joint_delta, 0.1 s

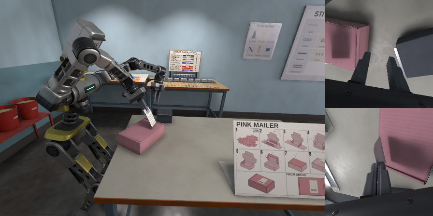R joints 138 3 -125 108 -84 62 15, 453 -18 196, 56 -15 -81, -81 11 -58, 0. L joints 118 36 -117 81 -51 81 5, 488 164 192, -11 -25 -96, 52 81 -27, 30. Torso joints 347. Base. Camera 611 -812 541, -7 92 -39, 100 9 4

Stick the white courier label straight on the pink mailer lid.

R538459472552475536698500 L460407517429533477534500
